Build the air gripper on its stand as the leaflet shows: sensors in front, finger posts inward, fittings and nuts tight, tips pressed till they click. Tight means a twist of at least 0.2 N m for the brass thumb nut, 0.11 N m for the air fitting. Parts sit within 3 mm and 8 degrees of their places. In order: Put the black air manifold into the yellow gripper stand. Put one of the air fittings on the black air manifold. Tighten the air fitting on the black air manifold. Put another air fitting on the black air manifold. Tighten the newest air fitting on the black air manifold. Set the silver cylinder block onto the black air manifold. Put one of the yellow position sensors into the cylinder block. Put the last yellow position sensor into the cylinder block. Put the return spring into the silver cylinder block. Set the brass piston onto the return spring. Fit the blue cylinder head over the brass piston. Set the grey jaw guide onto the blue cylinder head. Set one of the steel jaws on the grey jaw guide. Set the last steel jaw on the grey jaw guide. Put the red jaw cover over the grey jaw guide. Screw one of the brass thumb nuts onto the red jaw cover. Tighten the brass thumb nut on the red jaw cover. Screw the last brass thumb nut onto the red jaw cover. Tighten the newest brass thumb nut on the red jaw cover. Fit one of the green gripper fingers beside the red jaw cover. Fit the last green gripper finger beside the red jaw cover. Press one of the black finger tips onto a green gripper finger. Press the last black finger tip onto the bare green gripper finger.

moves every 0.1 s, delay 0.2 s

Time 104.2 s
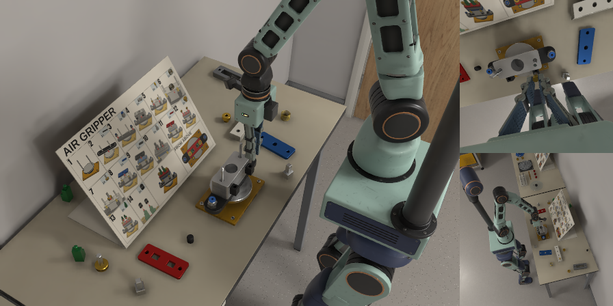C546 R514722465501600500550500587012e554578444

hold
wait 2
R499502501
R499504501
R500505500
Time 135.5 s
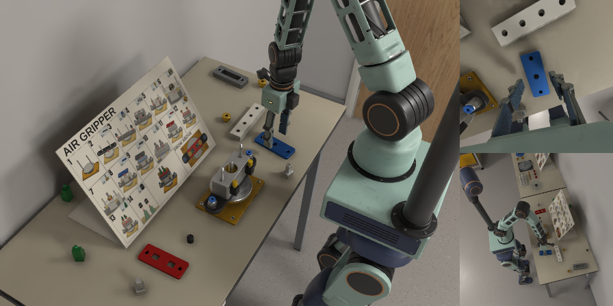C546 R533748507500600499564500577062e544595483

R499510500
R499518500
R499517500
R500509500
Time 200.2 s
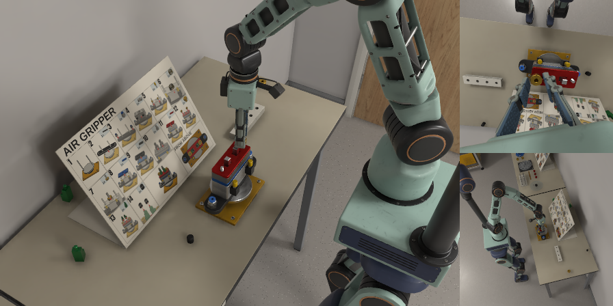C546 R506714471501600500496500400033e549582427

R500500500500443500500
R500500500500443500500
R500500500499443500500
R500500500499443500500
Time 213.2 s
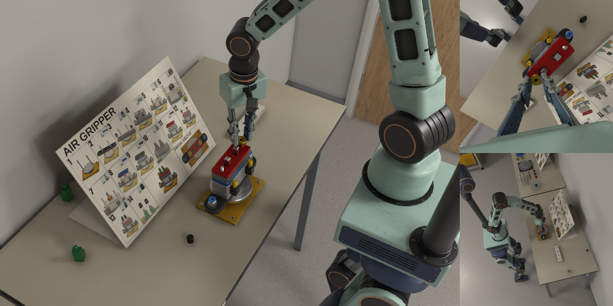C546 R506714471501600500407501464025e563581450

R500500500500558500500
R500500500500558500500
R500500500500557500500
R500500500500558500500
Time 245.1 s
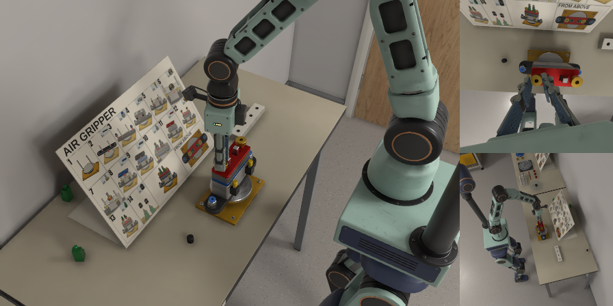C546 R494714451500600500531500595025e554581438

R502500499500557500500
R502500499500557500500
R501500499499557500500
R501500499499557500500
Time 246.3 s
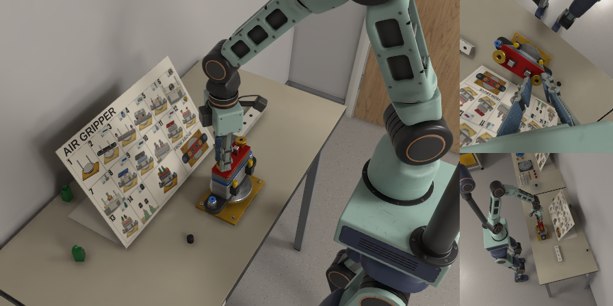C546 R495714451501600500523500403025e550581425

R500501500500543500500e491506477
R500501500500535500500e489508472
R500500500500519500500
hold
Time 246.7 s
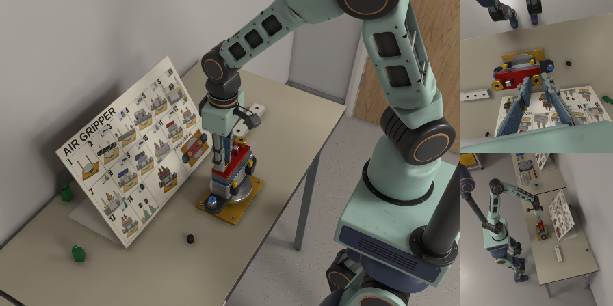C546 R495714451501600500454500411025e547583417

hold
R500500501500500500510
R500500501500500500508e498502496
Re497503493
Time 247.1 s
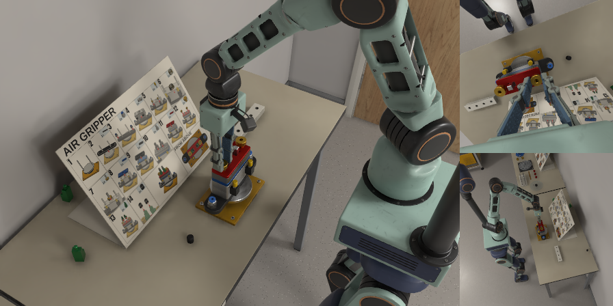C546 R495714451501600500445500417025e545584413

hold
R500500499500499500500
R500500500500483500500e501500501
R500499500500461500500
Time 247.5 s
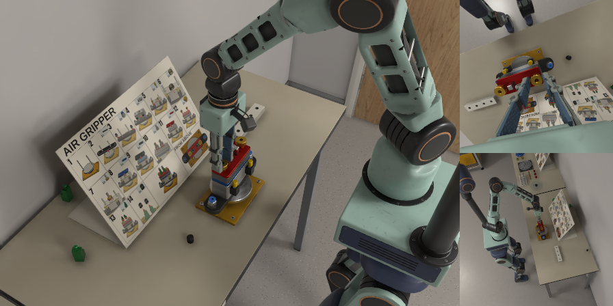C546 R495714451500600500445500417033e545584411

R500499500500448500500
R500499500500445500500
R500500500500445500500
R500500500500444500500
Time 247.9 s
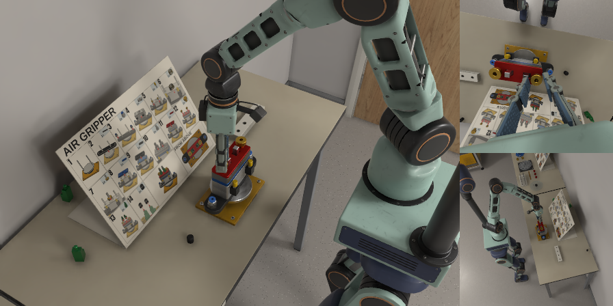C546 R495714451501600500501500400033e546583414

R500500500500445500500
R500500500500445500500
R500500500500445500500
R501500500500445500500
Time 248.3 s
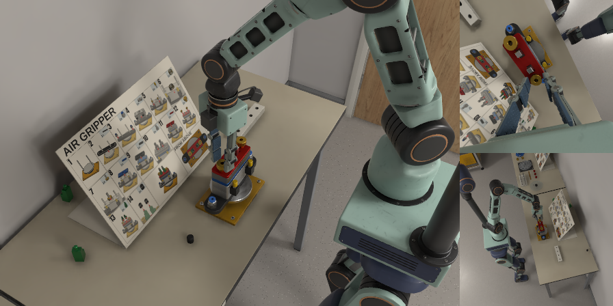C546 R494714451501600500575500434033e548582420

R500500500500445500500
R500500500500445500500
R500500500500444500500
R500500500500445500500
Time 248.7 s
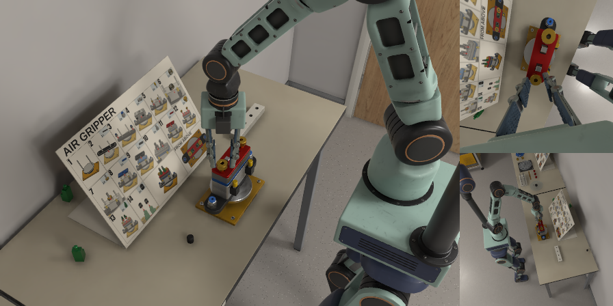C546 R495714451500600500599500511033e550581426

R500500500500445500500
R500500501500445499500
R500500500500445499500
R499500500500444500500
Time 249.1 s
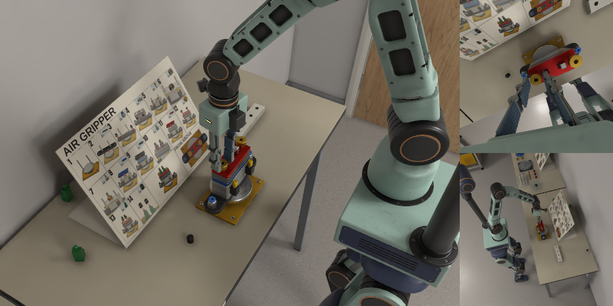C546 R495714451500600500558500581033e552581430

R500500500500445500500
R501500500500445500500
R500500500500445500500
R500500500500445500500
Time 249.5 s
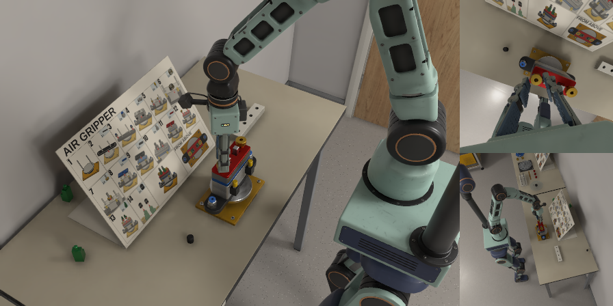C546 R495714451501600500478500598033e553581434

R500500500500445500500
R500500500500444500500
R500500500500445500500
R500500500500445500500
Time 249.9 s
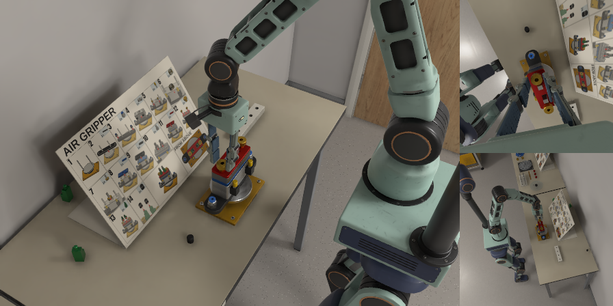C546 R495714451500600500413500549033e554581438

R500500500500445500500
R500500500500445500500
R500500500500445500500
R500500500500446500500
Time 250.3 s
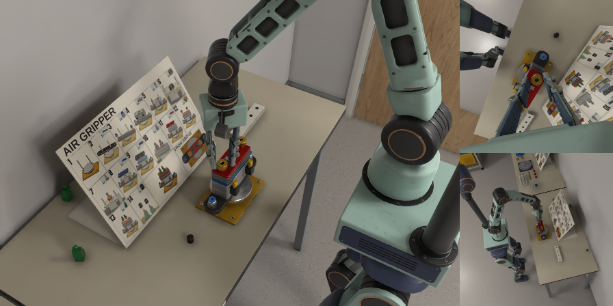C546 R495714451500600500405500468033e555581443

R500500500500462500500
R500500500500484500500
R500500500
R500500500500500500500
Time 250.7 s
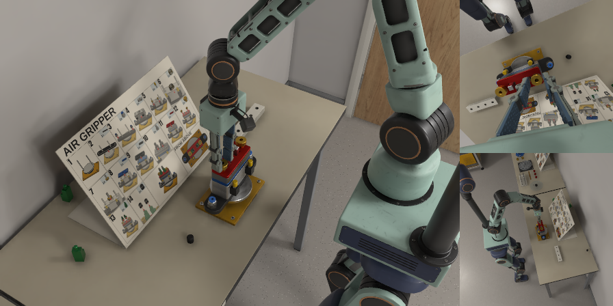C546 R495714451500600500444500417033e557582447

R500500500500500500483
hold
R500500500
hold
hold
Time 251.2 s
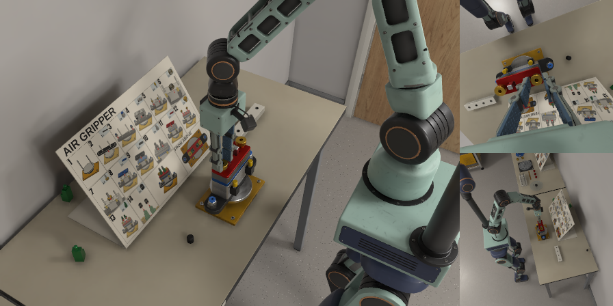C546 R494714451500600500445500416025e557582448

hold
R500500500500501500500
R500500500500518500500
R500500500500541500500
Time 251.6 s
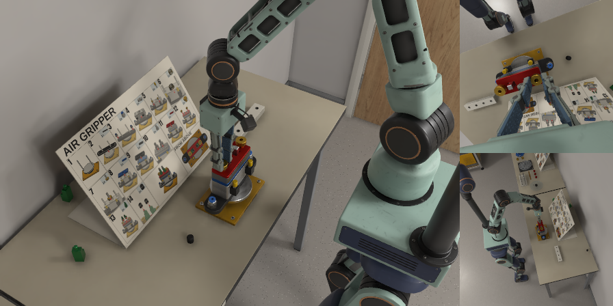C546 R494714451500600500445500416025e557582448

R500500500500554500500
R500500501500558500500
R500500501500557500500
R501500501500558500500
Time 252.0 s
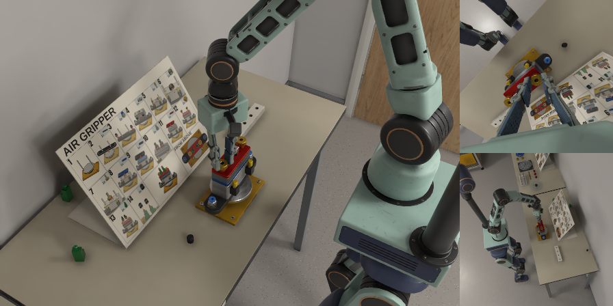C546 R494714451500600500411500454025e556581444

R501500501500558500500
R501500501500558500500
R501500501500558500500
R501500501500558500500
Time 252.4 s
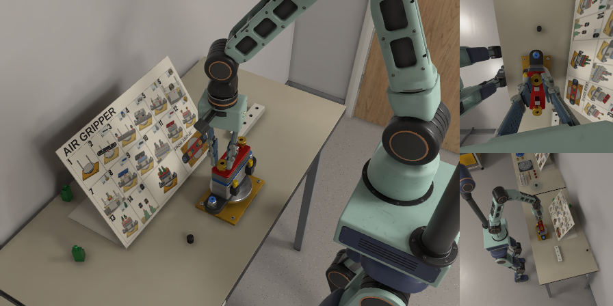C546 R494714451500600500408500538025e554581440

R501500500500558500500
R501500500500558499500
R501500500500558499500
R501500500500558500500
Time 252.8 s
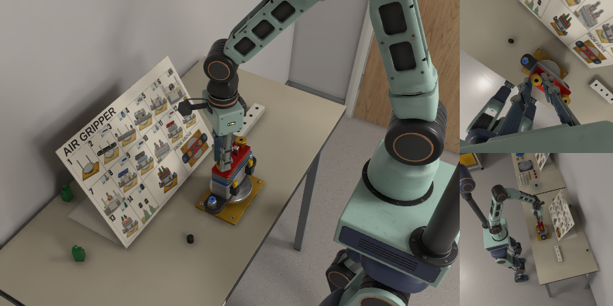C546 R494714451500600500481500598025e553581435

R501500500500558500500
R501500500500558500500
R501500500500558500500e496500487
R501500500500559500500
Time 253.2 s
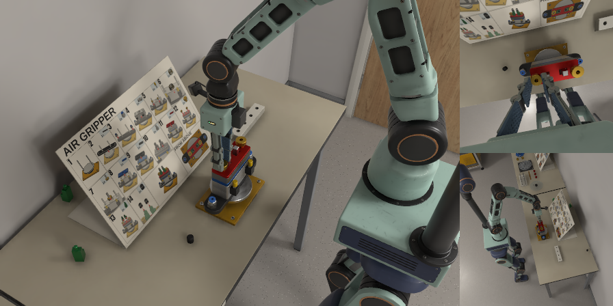C546 R494714451501600500563500577025e551581431

R501500500500558500500
R501500499500558500500
R501500499500558500500
R501500499500557500500
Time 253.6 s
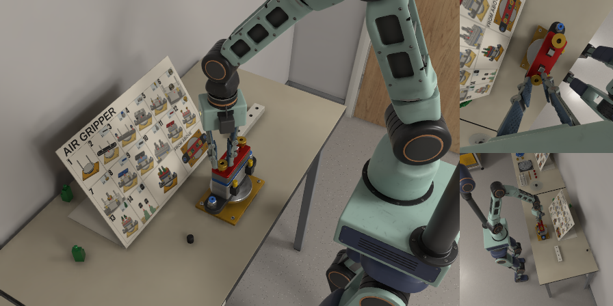C546 R494714451501600500600499500025e550581425

R501500499500558500500
R500500500500558500500
R500500500500541500500
R500500500500518500500
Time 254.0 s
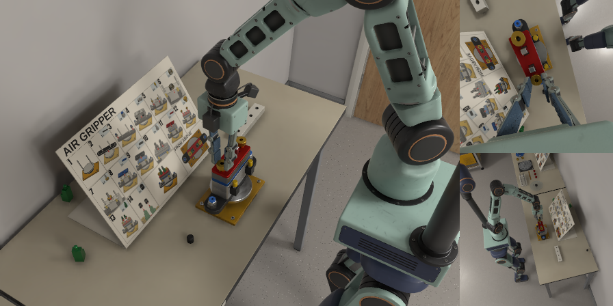C546 R494714451501600500573499431025e548582422

hold
hold
R500500500500501500510
R500500500500501500508
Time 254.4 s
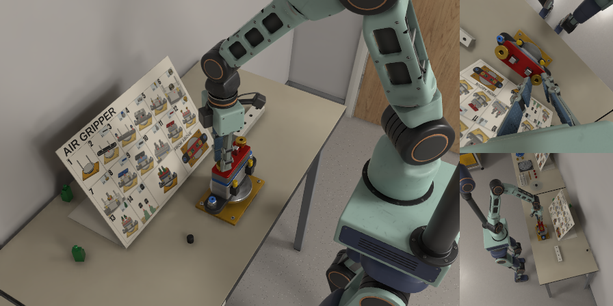C546 R494714451501600500544499410025e548582420

hold
hold
hold
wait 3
R500498500
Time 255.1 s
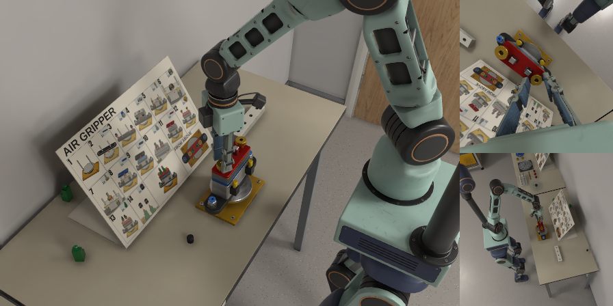C546 R494714451501600500543499410033e548582420

R500492500
R500485500
R500483500
R500486500
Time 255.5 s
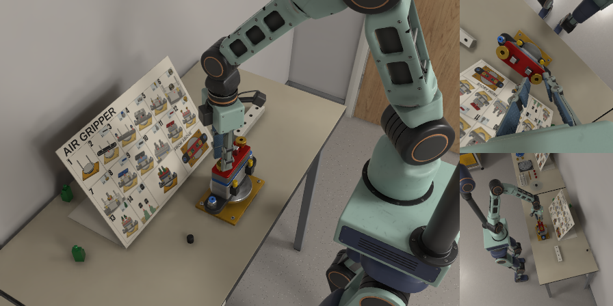C546 R494712451501600500543500410033e549582420

R500492500
hold
hold
hold
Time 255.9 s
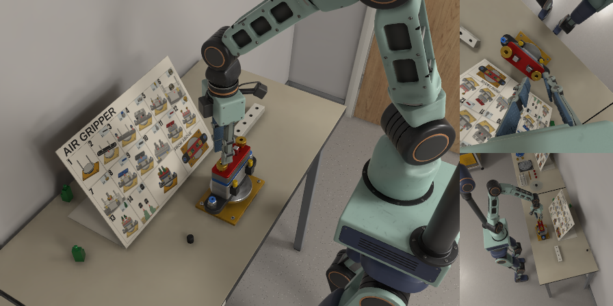C546 R495707451501600500543500410033e553580420

B501501500
B501504500
B502509500
B503513500
B504517500
B504521500
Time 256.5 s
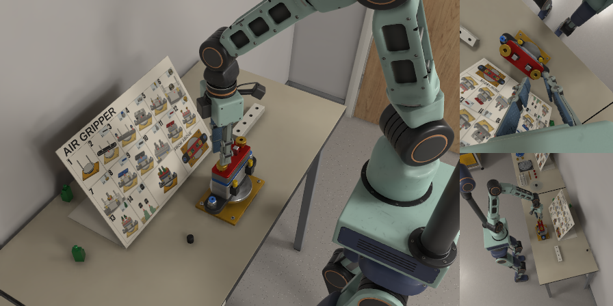C546 R493707450501600500543499410033e552580418

B504524500
B505527500
B506530500
B507532500
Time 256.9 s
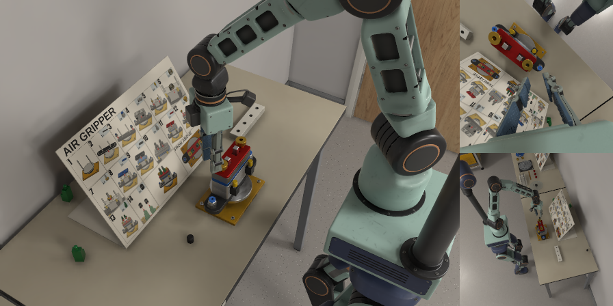C546 R487707443501600500543499410033e546580412

B508535500
B508536500
B507537501
B507538501
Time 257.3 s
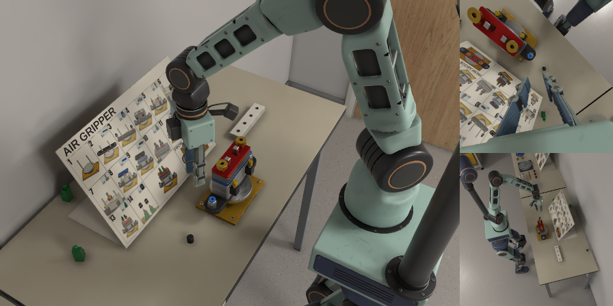C546 R478707433501600500543499410033e536580401

B508538500
B508538500
B508537500
B507535500
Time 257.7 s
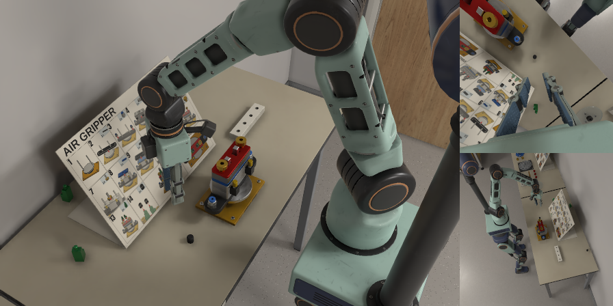C546 R466707420501600500543500410033e525580389

B507534500
B507532500
B506529500
B505526500
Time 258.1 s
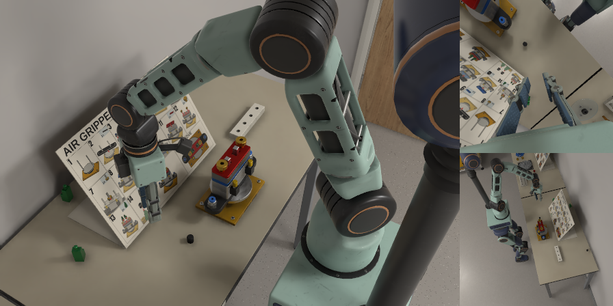C546 R454707407501600500543500410033e512580374

B505523500
B505520500
B503516500
B502512500
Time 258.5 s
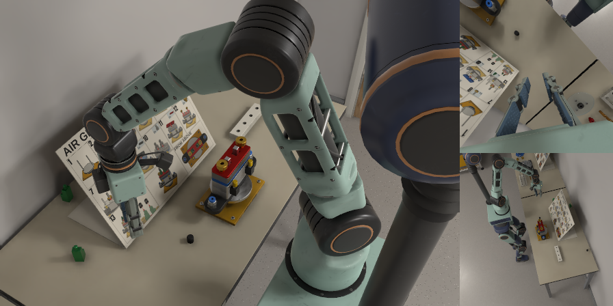C546 R447707398501600500543500410033e504580366

B502508500
B501504500
hold
hold
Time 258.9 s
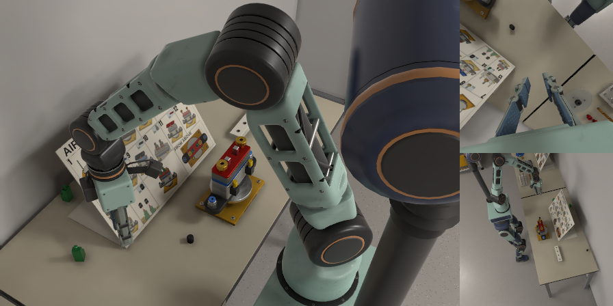C546 R444707395501600500543500410033e502580364

hold
hold
R493501502501496499493
R483503506502491497500
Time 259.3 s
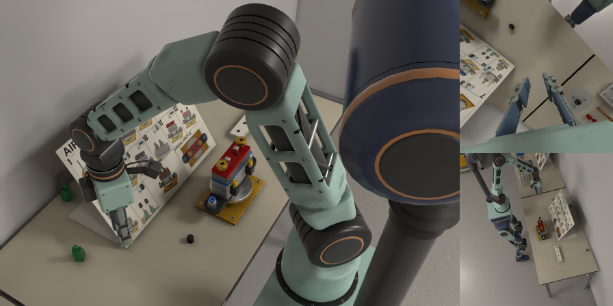C546 R444707395501600500543500410033e502580363

R469506511503485495500
R456508515505479493500
R448510518506474492500
R445512520507473493500
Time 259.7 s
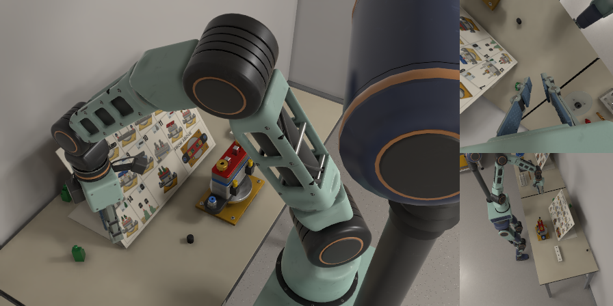C546 R434709398506600504558500419026e488587362

R446514523507476495500
R448516525507479496500
R450521528507483498500
R452524530507487499500
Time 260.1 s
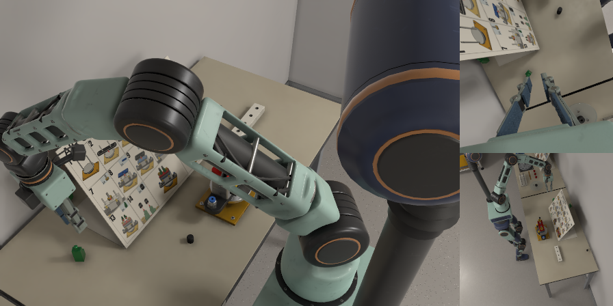C546 R413713406513598515582498442026e472600363

R455526532506490499500
R460528535505492500500
R470527541504494500500
R481525546503495501500
